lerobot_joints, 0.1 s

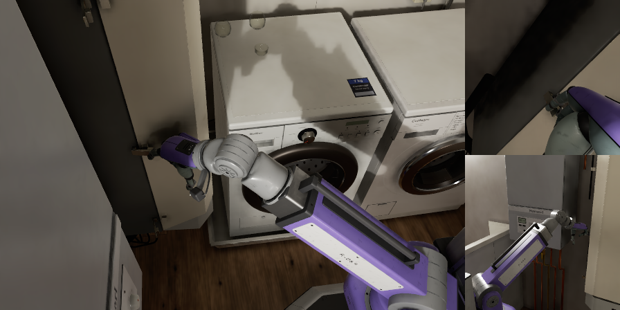R joints 27 124 26 -11 -69 11, 566 -288 1122, 24 -21 -95, 73 -61 32, 64, tips 15 -10 122, 15 102 118, 7 36 87, -9 31 78, -19 32 71. Torso joints 497. Camera 492 257 1850, -8 -62 -78, -99 13 0
{"j1.pos": 26.9, "j2.pos": 123.5, "j3.pos": 26.4, "j4.pos": -11.5, "j5.pos": -69.0, "j6.pos": 11.4, "grip.pos": 69, "thumb_x.pos": 15.0, "thumb_y.pos": -9.9, "thumb_z.pos": 122.0, "index_x.pos": 15.4, "index_y.pos": 102.4, "index_z.pos": 118.1, "middle_x.pos": 6.5, "middle_y.pos": 36.4, "middle_z.pos": 87.2, "ring_x.pos": -8.8, "ring_y.pos": 31.4, "ring_z.pos": 78.5, "little_x.pos": -18.6, "little_y.pos": 32.1, "little_z.pos": 71.0, "t1.pos": 496.8}

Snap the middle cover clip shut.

{"j1.pos": 28.1, "j2.pos": 123.4, "j3.pos": 25.9, "j4.pos": -11.2, "j5.pos": -68.6, "j6.pos": 10.6, "grip.pos": 68, "thumb_x.pos": 14.8, "thumb_y.pos": -9.7, "thumb_z.pos": 122.0, "index_x.pos": 14.7, "index_y.pos": 99.8, "index_z.pos": 119.1, "middle_x.pos": 6.4, "middle_y.pos": 36.5, "middle_z.pos": 87.9, "ring_x.pos": -9.2, "ring_y.pos": 31.8, "ring_z.pos": 78.9, "little_x.pos": -18.0, "little_y.pos": 32.2, "little_z.pos": 71.0, "t1.pos": 496.8}
